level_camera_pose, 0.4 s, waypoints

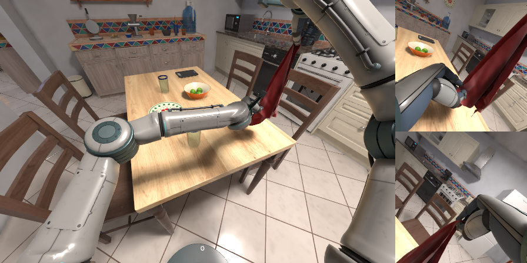R 322 79 504, 33 89 31, 67 -45 59, 0, tips 15 46 119, 21 57 122, 4 55 122, -13 52 120, -28 54 107. L 269 314 481, 88 42 23, 25 0 -97, 0, tips 16 -45 120, 21 -58 122, 4 -53 122, -13 -52 119, -28 -54 107. Camera 540, 0 69 73, 100 0 0
R581520376533589531567455559000t500500500i500500500m500500500r500500500l500500500 L567579370588542523525500403000t500500500i500500500m500500500r500500500l500500500

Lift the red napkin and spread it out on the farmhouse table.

R582522378531589535560453565000t502506497i500492498r500501500 L564576369583549525527504404000t501491496i500507498m500502499r500501500l500501500
